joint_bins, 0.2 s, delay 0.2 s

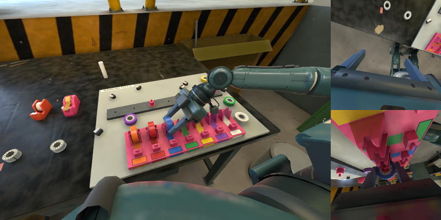R joints 91 74 -98 128 114 -49 -43, 356 -147 74, 5 68 -73, -100 8 1, 51. L joints 11 127 20 113 -43 101 -150, 289 336 312, 0 0 -100, 0 -100 0, 110. Torso joints 263. Base. Head -22 45. Camera 105 -30 414, 66 -26 -70, -37 -93 0

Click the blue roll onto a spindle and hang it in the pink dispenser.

127 128 128 127 128 128 127 94 128 128 128 128 128 128 128 255 128 128 128 128 128 128
